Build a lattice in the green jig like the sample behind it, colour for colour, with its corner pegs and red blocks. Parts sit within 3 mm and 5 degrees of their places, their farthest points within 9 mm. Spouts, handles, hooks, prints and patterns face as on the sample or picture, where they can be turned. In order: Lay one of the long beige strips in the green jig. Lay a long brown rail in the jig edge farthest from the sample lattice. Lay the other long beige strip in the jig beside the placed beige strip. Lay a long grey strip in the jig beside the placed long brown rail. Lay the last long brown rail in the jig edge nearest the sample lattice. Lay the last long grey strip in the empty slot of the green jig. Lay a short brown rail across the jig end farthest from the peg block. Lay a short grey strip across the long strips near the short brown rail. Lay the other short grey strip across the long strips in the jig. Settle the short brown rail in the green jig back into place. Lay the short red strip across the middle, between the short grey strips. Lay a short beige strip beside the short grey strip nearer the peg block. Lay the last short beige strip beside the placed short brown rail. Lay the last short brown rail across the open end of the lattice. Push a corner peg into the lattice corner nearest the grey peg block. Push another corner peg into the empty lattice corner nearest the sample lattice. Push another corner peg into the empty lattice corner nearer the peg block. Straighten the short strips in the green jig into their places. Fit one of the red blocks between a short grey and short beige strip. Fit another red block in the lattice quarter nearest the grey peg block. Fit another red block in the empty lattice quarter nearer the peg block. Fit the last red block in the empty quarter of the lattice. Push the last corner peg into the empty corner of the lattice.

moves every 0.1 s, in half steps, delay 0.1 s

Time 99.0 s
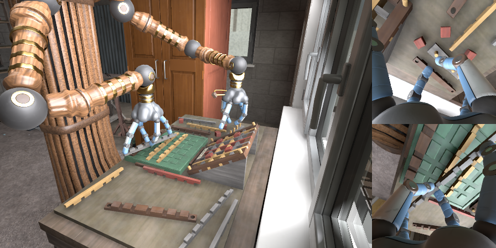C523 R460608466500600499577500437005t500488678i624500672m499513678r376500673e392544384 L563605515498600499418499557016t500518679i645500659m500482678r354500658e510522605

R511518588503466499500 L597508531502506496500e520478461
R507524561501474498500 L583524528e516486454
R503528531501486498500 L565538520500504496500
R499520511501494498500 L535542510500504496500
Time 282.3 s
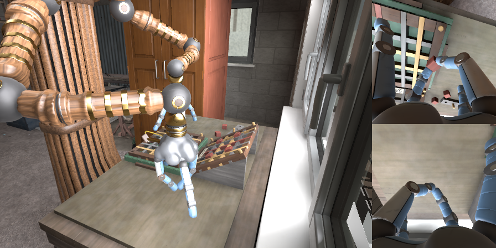C523 R492611391500600500594500533000t500491678i631500669m500507678r369500669e388535377 L487608511499600500443499582020t500520678i623500675m500480678r384500677e509518614

L487498395498470499500
L486498396498470499500
L486498396499472497500e494528396
L489500396499472497500e492520395
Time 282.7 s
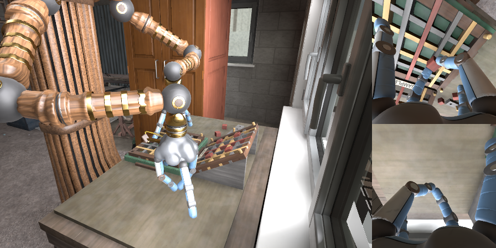C523 R492611391500600500594500533000t500491678i631500669m500507678r369500669e388535377 L484608488499600501426498567020t500520678i623500675m500480678r384500677e509528591

L490500398498472499500e486520401
L489504405496472498500e482518412
L491508417496474498500e481514423
L494514444496482498500e485510448
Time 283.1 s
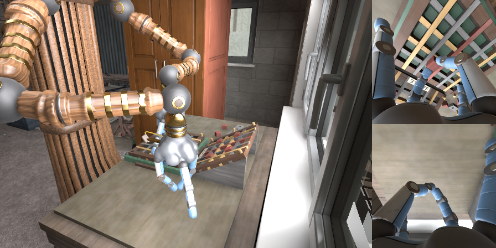C523 R492611391500600500594500533000t500491678i631500669m500507678r369500669e388535377 L482609465499600501413498549020t500520678i623500675m500480678r384500677e506532568

L498518471496490498500
L500512491
hold
hold
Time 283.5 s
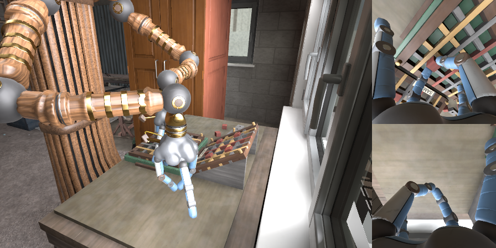C523 R492611391500600500594500533000t500491678i631500669m500507678r369500669e388536377 L482612459500600501410499543020t500520678i623500675m500480678r384500677e503534560

hold
hold
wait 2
L500498504
hold
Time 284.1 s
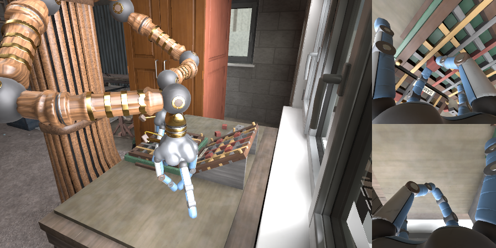C523 R492611391500600500594500533000t500491678i631500669m500507678r369500669e388536377 L482612459500600500410500543020t500520678i623500675m500480678r384500677e503534561

hold
hold
L499498502499500502500
L499500502501502503500
L499504502
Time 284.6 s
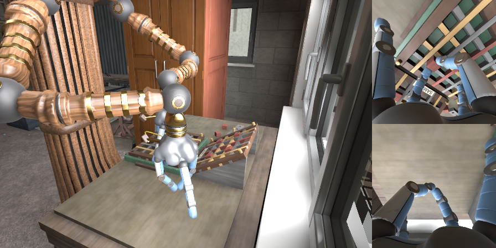C523 R492611391500600500594500533000t500491678i631500669m500507678r369500669e388536377 L482612459499600500410499543020t500520678i623500675m500480678r384500677e504534561

L499506502
L499506502
L497506501
L497508501
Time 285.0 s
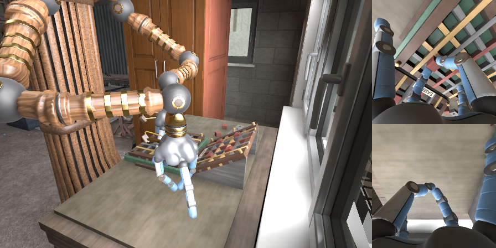C523 R492611391500600500594500533000t500491678i631500669m500507678r369500669e388536377 L482613459498600500410498544020t500520678i623500675m499480678r384500677e503535561

L499508502
L498506504
hold
hold
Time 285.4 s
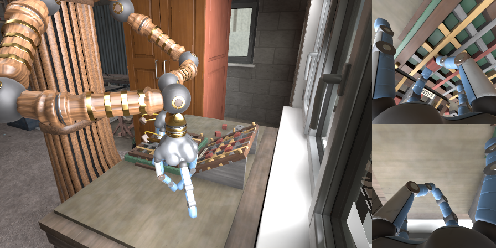C523 R492611391500600500594500533000t500491678i631500669m500507678r369500669e388536377 L482615459499600500410499544020t500520678i623500675m499480678r384500677e503535561

L499500502
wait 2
L500498504
hold
L501498507
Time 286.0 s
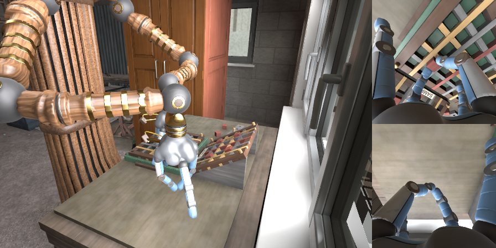C523 R492611391500600500594500533000t500491678i631500669m500507678r369500669e388536377 L482615459498600500410498544020t500520678i623500675m500480678r384500677e503535561

hold
hold
hold
Lt500488493i503500498m501518490
L500498504t500499500i501500500m500501500
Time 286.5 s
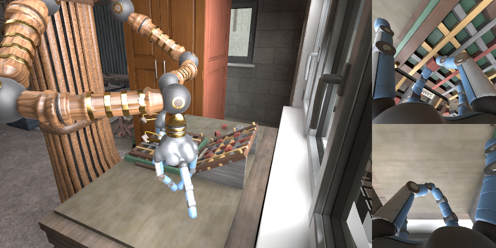C523 R492611391500600500594500533000t500491678i631500669m500507678r369500669e388536377 L482615459498600500410499544020t500520678i623500675m500480678r384500677e503536562

L500496504t500501500m500499500
Lt500501500i501500499m500499500
L499490502t500501499m500499499
L499482502t500501499r498500499
